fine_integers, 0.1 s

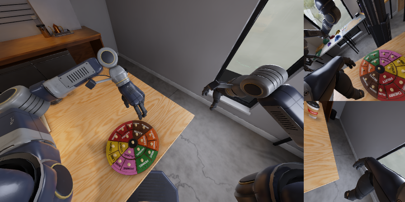R 450 -268 1151, 0 0 -100, 100 2 0, 78, tips 15 0 124, 24 93 126, 7 93 126, -10 40 66, -21 39 59. L 380 93 1143, -1 1 -100, 61 79 0, 78, tips 15 0 124, 24 -93 125, 6 -93 125, -10 -40 66, -21 -39 59. Base. Camera 112 2 1530, 65 2 -76, 3 -100 0
45015,-26754,115129,21998,22408,25,7776,1504,3,12440,2409,9275,12564,651,9283,12561,-955,4021,6580,-2133,3926,5928,37953,9287,114295,-10052,-29690,-47,7809,1496,-25,12433,2357,-9326,12539,649,-9342,12543,-1003,-3981,6582,-2141,-3870,5941,0,0,0

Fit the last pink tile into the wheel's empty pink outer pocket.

45007,-26733,115146,21997,22413,27,7787,1512,14,12443,2405,9297,12561,644,9217,12546,-976,4048,6513,-2104,3924,5879,38520,9117,114305,-9703,-29896,60,7760,1540,-10,12378,2355,-9346,12536,646,-9361,12544,-1029,-4004,6517,-2111,-3872,5950,4,-6,2
